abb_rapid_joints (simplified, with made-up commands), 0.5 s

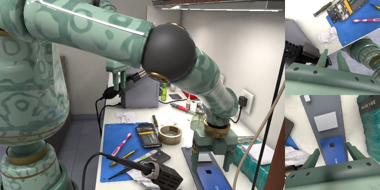R joints 84 38 -115 69 -106 65 -59, 530 -310 798, 1 0 -100, 96 -27 1, 86. L joints 103 32 -120 122 103 -77 54, 365 129 922, 0 1 -100, -84 -54 0, 30. Torso joints 357. Base. Camera 150 -737 1234, 32 87 -37, 94 -34 2
T_ROB_R: MoveAbsJ [83.5,38.2,-115.1,69.2,-106.1,64.9,-59.0], v10, fine, tool0;
T_ROB_R: g_MoveTo 86.2;
T_ROB_L: MoveAbsJ [103.3,32.2,-119.8,121.5,103.1,-76.9,54.1], v10, fine, tool0;
T_ROB_L: g_MoveTo 30.5;
Set_torso [356.6];
Set_base [0.0,0.0,0.0];

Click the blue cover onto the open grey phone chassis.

T_ROB_R: MoveAbsJ [81.6,37.1,-114.8,66.8,-105.7,63.6,-59.7], v30, fine, tool0;
T_ROB_R: g_MoveTo 88.1;
Set_base [0.1,0.0,0.0];
